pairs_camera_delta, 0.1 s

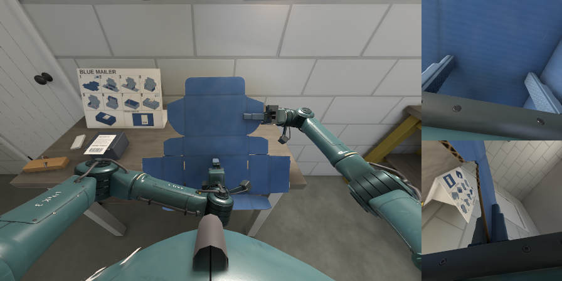R 130 -87 551, -100 -2 0, 0 4 -100, 3. L 19 134 552, 0 -11 99, 2 99 11, 110. Base. Head 0 43. Camera 1350, 0 -73 -68

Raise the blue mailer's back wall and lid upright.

R: position x=+0 y=+0 z=+1 rotation rx=-0.1 ry=+0.0 rz=+0.0 grip=-3 | L: position x=-1 y=-1 z=+4 rotation rx=+0.7 ry=-0.2 rz=-0.2 grip=+1 | base forward=+0 left=+0 turn_left=+0.0 | head pan=+0.1 tilt=+0.0
